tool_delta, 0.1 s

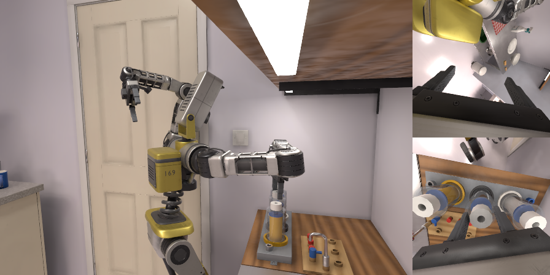R 302 399 1158, -4 100 -1, -10 0 99, 54. L -296 27 1164, 29 76 -58, 31 -64 -70, 110. Base. Camera 586, 0 12 99, 100 2 0

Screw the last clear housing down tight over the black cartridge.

R500499500500495488500 L500500500 B500500500
